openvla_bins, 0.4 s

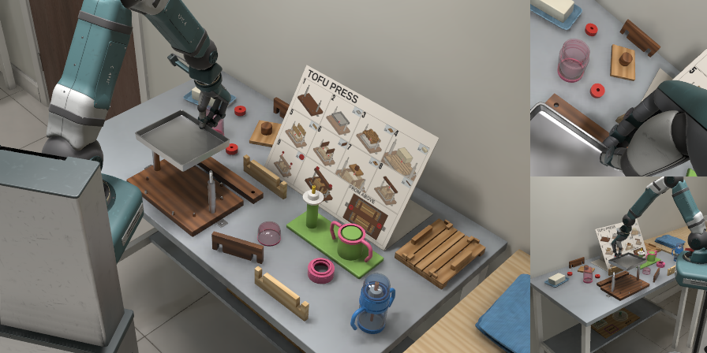R -147 -131 1927, -34 82 46, 68 -12 72, 0, tips 15 39 124, 20 51 124, 7 53 124. Base. Camera 2137, 1 -76 -65

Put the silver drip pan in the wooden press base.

125 161 156 128 130 131 0 128 128 128 128 128 128 128 128 128 128 128 128
